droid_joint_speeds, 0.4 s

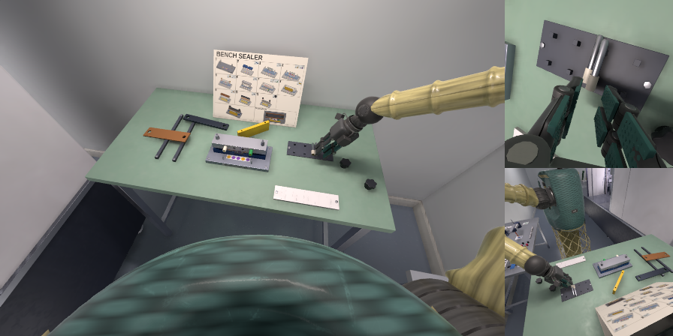R joints 129 53 20 113 -54 -32 35, 661 -324 59, 9 39 -92, -21 -89 -40, 28. Torso joints 716. Base. Head -3 54. Camera 123 -6 695, 59 -3 -81, -5 -100 0

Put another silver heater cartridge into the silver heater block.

[-0.13, -0.07, 0.03, -0.02, -0.03, 0.12, 0.03, 0.75, 0.001, 0.000, 0.000, 0.000, 0.00, 0.00]
